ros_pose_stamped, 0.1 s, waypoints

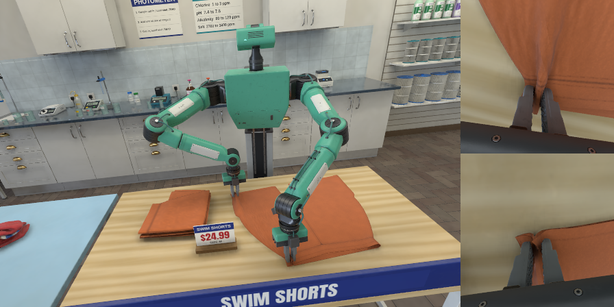R 379 -125 15, 1 0 -100, -28 96 -1, 12. L 764 104 16, 13 3 -99, -27 96 0, 11. Base. Camera 1384 15 741, -89 -13 -44, -10 99 -8
right_pose: {position: {x: 0.3791, y: -0.1254, z: 0.0147}, orientation: {x: -0.141, y: 0.990, z: -0.003, w: 0.007}}
right_gripper: {position: 0.0125}
left_pose: {position: {x: 0.7637, y: 0.1042, z: 0.0163}, orientation: {x: -0.137, y: 0.988, z: 0.007, w: 0.069}}
left_gripper: {position: 0.0110}
base: {forward: 0.0000, left: 0.0000, turn_left: 0.000}

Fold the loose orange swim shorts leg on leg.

right_pose: {position: {x: 0.3775, y: -0.1211, z: 0.0120}, orientation: {x: -0.140, y: 0.990, z: -0.003, w: 0.005}}
right_gripper: {position: 0.0052}
left_pose: {position: {x: 0.7630, y: 0.1093, z: 0.0131}, orientation: {x: -0.137, y: 0.988, z: 0.009, w: 0.068}}
left_gripper: {position: 0.0082}
base: {forward: -0.0003, left: 0.0003, turn_left: -0.001}
